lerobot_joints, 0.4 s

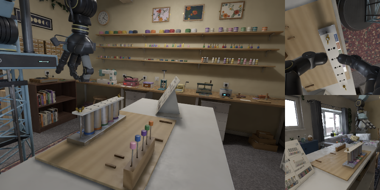R joints -3 24 2 124 3 39 -163, 543 54 288, -13 4 -99, -96 25 13, 20, tips 0 -23 158, 30 123 159, 0 21 160, -30 124 158. Torso joints 690. Base. Camera 1042 -391 369, -42 88 -21, 90 44 5
{"j1.pos": -2.9, "j2.pos": 23.8, "j3.pos": 2.2, "j4.pos": 124.4, "j5.pos": 2.9, "j6.pos": 39.1, "j7.pos": -162.9, "grip.pos": 13, "thumb_x.pos": 0.0, "thumb_y.pos": -22.5, "thumb_z.pos": 157.6, "index_x.pos": 30.3, "index_y.pos": 122.7, "index_z.pos": 158.8, "middle_x.pos": 0.0, "middle_y.pos": 20.7, "middle_z.pos": 160.0, "ring_x.pos": -30.3, "ring_y.pos": 123.5, "ring_z.pos": 158.1, "t1.pos": 689.9, "forward.pos": 0.0, "left.pos": 0.0, "turn_left.pos": 0.0}

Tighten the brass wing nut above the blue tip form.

{"j1.pos": -3.0, "j2.pos": 23.7, "j3.pos": 2.2, "j4.pos": 124.4, "j5.pos": 2.9, "j6.pos": 39.1, "j7.pos": -162.9, "grip.pos": 13, "thumb_x.pos": 0.0, "thumb_y.pos": -22.4, "thumb_z.pos": 157.6, "index_x.pos": 30.3, "index_y.pos": 124.3, "index_z.pos": 156.3, "middle_x.pos": 0.0, "middle_y.pos": 21.0, "middle_z.pos": 159.9, "ring_x.pos": -30.3, "ring_y.pos": 125.2, "ring_z.pos": 157.2, "t1.pos": 646.4, "forward.pos": -0.1, "left.pos": 0.0, "turn_left.pos": 0.0}
